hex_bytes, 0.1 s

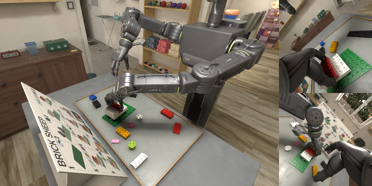R -86 318 620, -1 100 0, -61 0 -80, 76, tips 13 -5 104, 20 83 105, 5 83 105, -8 34 56, -18 32 50. L -114 465 526, 0 100 0, 79 0 -61, 62, tips 13 -1 104, 20 -76 106, 6 -76 105, -9 -35 47, -18 -35 43. Base. Camera 535, 1 59 81, 100 -1 0

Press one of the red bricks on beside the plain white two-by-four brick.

8008008008008008000F28008008008008008008008008008008008008008008008017FE7E98008008002618008198008007E28008007E580480180780D7FE80080E800800800
